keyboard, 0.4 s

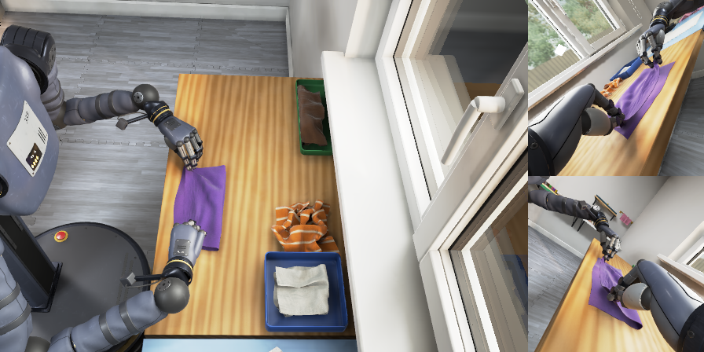R -138 1056 584, 5 83 56, 7 -56 83, 0, tips 10 53 122, 20 42 122, 0 57 127, -11 43 119, -27 49 110. L -149 1056 808, 39 83 -40, -58 56 59, 0, tips 13 -47 123, 22 -51 126, 9 -54 128, -11 -43 120, -28 -49 109. Base. Camera 1846, 4 80 59, 100 -5 0

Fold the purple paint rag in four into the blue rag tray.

R> a4 f2 s1 L> a3 f2
